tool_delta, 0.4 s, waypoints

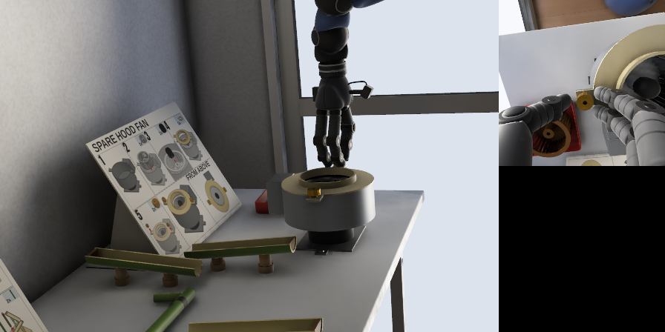R 156 460 1769, 1 100 0, -49 1 -87, 32, tips 0 -27 176, 15 27 178, -15 27 178. Base. Camera 1412, -2 26 97, 100 9 0

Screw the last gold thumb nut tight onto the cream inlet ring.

R498501500500500413499t500500500i500499501m500500500 B500500500
